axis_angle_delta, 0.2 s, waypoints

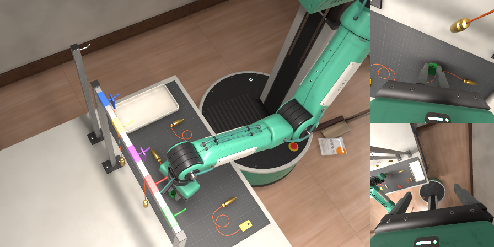R 629 -112 531, 0 0 -100, 0 -100 0, 110. L 632 359 45, 7 2 -100, 29 -96 1, 20. Camera 831 674 1123, -26 -41 -87, -91 42 7

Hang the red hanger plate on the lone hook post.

right position: 0.0 0.0 0.0
left position: -0.1 0.9 -2.0; rotation: -0.32 0.89 0.32 2.7; gripper: 0.0
